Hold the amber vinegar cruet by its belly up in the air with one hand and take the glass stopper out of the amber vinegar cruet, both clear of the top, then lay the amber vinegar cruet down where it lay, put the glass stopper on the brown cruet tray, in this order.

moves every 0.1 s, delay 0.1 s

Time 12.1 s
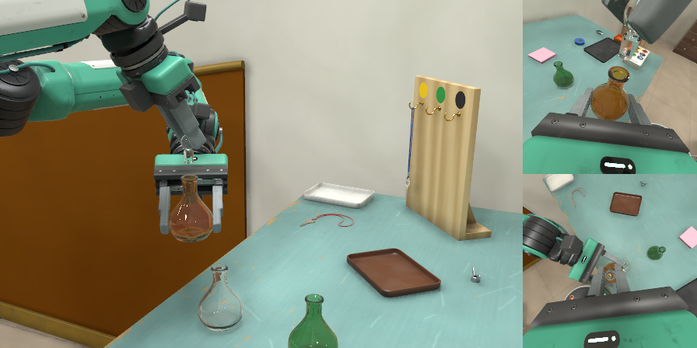C517 R473547439538587532565500424018e398511345 L472577434507550414400499491063e444539570

hold
hold
L506499509
L514499520
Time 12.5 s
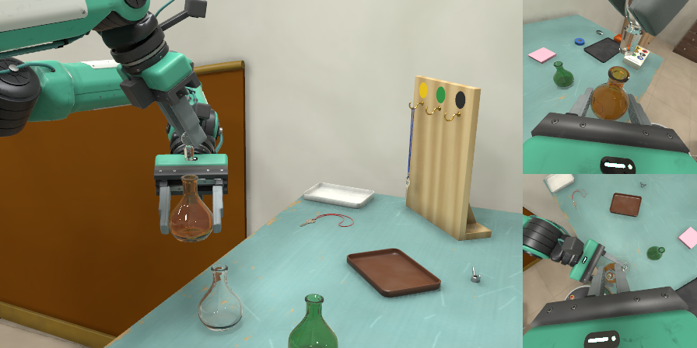C517 R473547439538587532565500424018e398510346 L472577434507550414400499492063e444539570

L522499530
L527500536e482487512
R498499499502500497500 L527503536
R499499499504500495500 L523508532
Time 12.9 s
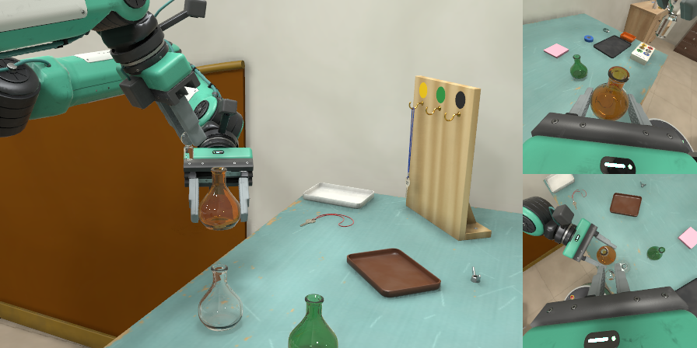C517 R473547439539586533565500424018e398510346 L483577448507550414400499491063e437532575

R499498499507500492500 L517517524
R499498499509500489500 L512524516
R498498499510500488500 L506532509
R498498500510500488500 L502537504
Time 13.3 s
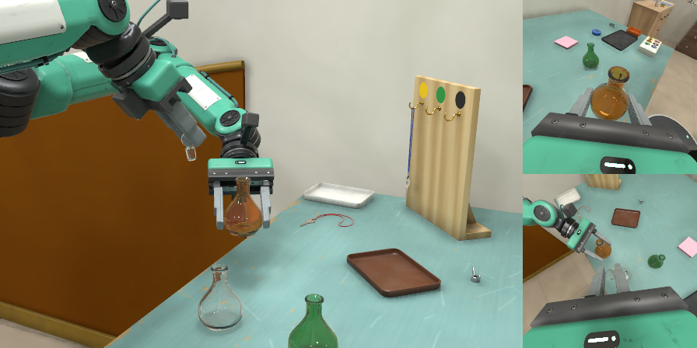C517 R473547439550576542564500424018e395514339 L490587457507550414400499492063e434531577

R498498500508500491500 L499539501
R498498500506500494500 L499538500
R498499500503500497500 L498530501
L498523501
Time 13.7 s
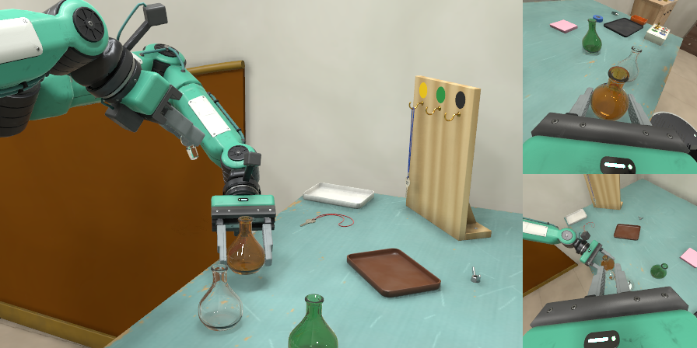C517 R473546439558564550564500424018e392520332 L491605458507550414400499491063e439536574

L498514500
L498507499
L499502500
L499502500501500500537
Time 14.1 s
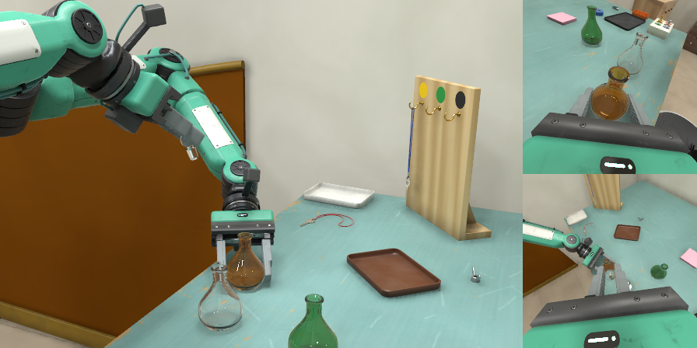C517 R473546439558564549564500424018e392520332 L491609458508550413400500491063e440537573

hold
hold
hold
R498498500
